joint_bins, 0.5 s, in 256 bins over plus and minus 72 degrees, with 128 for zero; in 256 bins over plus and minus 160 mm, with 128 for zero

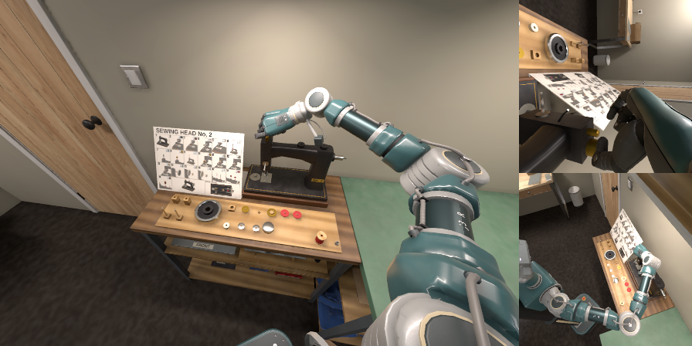R joints 80 63 -71 84 117 -53 -97, 654 -257 303, 69 6 -72, -7 100 2, 18, tips 17 24 106, 17 70 107, 7 44 74, -10 42 64, -21 39 59. Torso joints 729. Base. Head -21 44. Camera 132 -34 655, 67 -25 -69, -35 -94 0

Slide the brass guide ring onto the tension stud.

121 143 116 164 92 155 196 71 128 127 128 127 129 128 128 128 128 128 127 129 128 128 128 128 128 128 128 128 128
